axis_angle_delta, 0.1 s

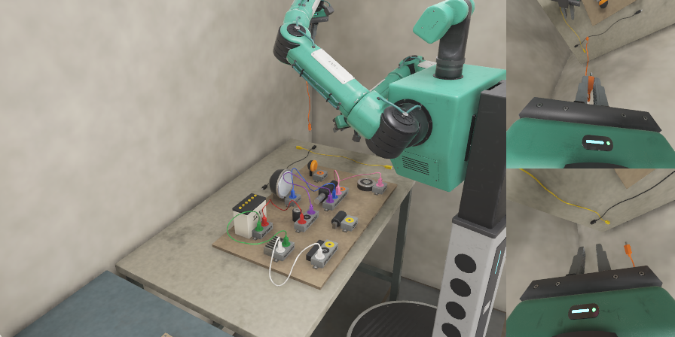R 557 -170 1026, 70 -31 -64, 40 92 0, 22. L 634 -71 1407, 24 -11 -97, 41 91 0, 11. Base. Camera -480 1229 1740, 67 -58 -46, -68 -73 -6

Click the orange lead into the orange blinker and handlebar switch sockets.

left position: 0.0 0.0 0.0; gripper: 0.0
base: 0.0 0.0 0.0
